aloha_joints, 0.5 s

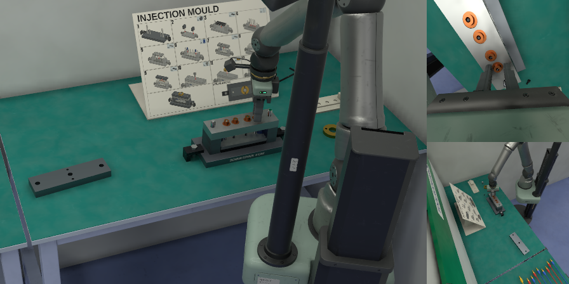R joints -14 18 22 121 -10 42 -55, 389 227 105, 0 0 -100, 99 12 0, 22. Torso joints 469. Base. Camera -1151 245 1173, 79 5 -61, 11 -99 7
[-0.242, 0.319, 0.384, 2.114, -0.174, 0.737, -0.956, 0.20, 0.469, 0.000, 0.000, 0.000]

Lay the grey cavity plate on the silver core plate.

[-0.228, 0.272, 0.400, 2.092, -0.145, 0.802, -0.982, 0.19, 0.470, 0.000, 0.000, 0.000]
